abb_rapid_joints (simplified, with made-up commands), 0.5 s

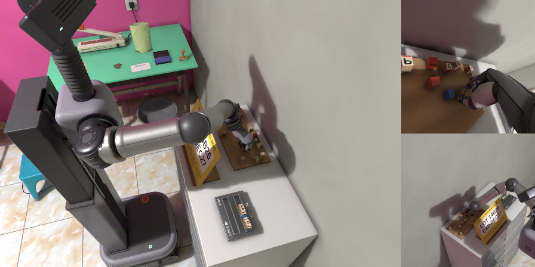R joints 105 13 49 81 77 74 -57, 576 -75 34, 0 0 -100, 62 -78 0, 6, tips 13 26 104, 13 52 106, 5 37 62, -8 34 56. Torso joints 813. Base. Camera 264 -672 899, 14 63 -76, 97 -23 -2
MoveAbsJ [105.0,12.9,49.3,81.4,76.9,73.8,-56.5], v10, fine, tool0;
g_MoveTo 5.7;
Set_thumb [12.7,25.8,104.4];
Set_index [12.8,51.5,105.8];
Set_middle [5.5,36.8,62.1];
Set_ring [-8.3,33.7,55.5];
Set_torso [813.3];
Set_base [0.0,0.0,0.0];

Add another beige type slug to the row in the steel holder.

MoveAbsJ [107.4,13.7,50.2,82.6,78.6,75.5,-57.7], v30, fine, tool0;
g_MoveTo 0.0;
Set_thumb [13.7,36.3,101.3];
Set_index [14.8,42.5,101.8];
Set_middle [5.5,36.9,56.9];
Set_ring [-8.2,33.7,51.2];
Set_base [-0.2,0.0,0.0];
